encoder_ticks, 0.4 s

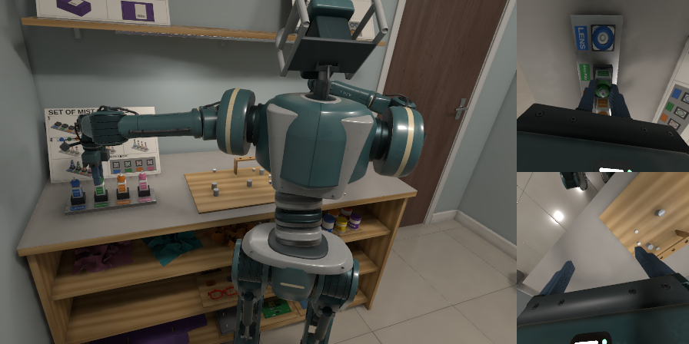R joints 91 14 -79 96 -88 101 -98, 416 3 256, 0 0 -100, 0 100 0, 110. L joints 94 117 -109 75 92 -75 -114, 126 723 96, 0 0 -100, 95 31 0, 25. Torso joints 441. Base. Camera -767 36 663, 89 11 -44, 17 -98 8
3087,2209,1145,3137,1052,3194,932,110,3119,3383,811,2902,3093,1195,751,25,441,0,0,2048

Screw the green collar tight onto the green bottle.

3087,2209,1145,3137,1052,3194,932,110,3116,3383,812,2902,3094,1196,668,13,442,0,0,2048
